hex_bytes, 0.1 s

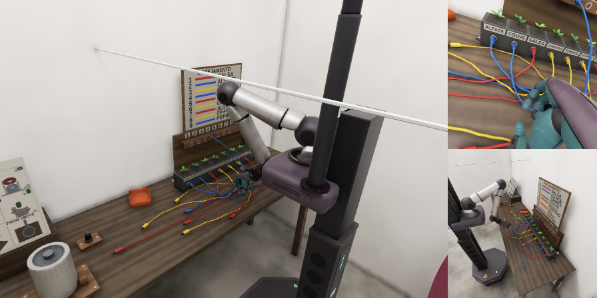R 91 749 1089, -26 96 -13, -43 1 90, 10, tips 18 29 107, 18 65 107, 7 43 74, -10 40 66, -21 39 60. Base. Camera 834, 1 43 90, 100 -3 0

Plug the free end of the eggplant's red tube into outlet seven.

83D7A08858567F2701E4D800800800800800800800800800800800800800800800800800800
